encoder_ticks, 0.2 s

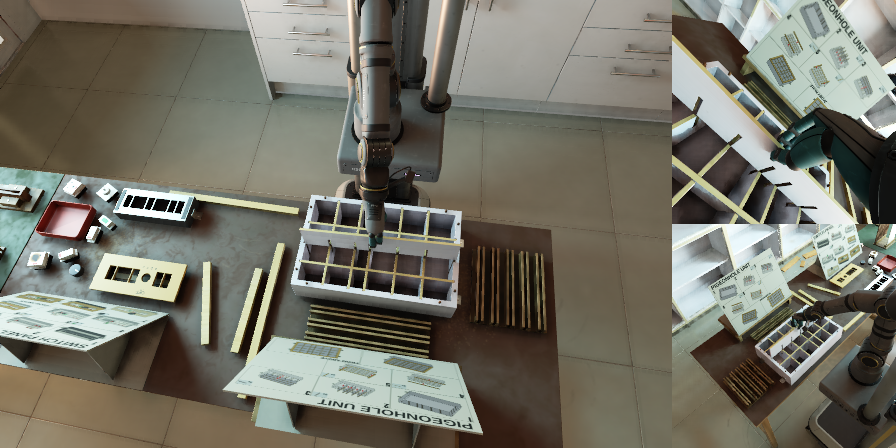R joints -15 -6 -9 138 -17 10 22, 429 47 152, 2 3 -100, 100 0 2, 0, tips 13 34 104, 17 46 105, 5 46 105. Torso joints 543. Base. Camera 877 96 1079, -45 -15 -88, -17 98 -8
1875,1984,1945,3615,1859,2164,2296,0,13,34,104,17,46,105,5,46,105,543,0,0,2048

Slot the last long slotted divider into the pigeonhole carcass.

1914,1997,1993,3617,1766,2156,2389,0,18,68,83,16,23,92,4,35,98,543,0,0,2048
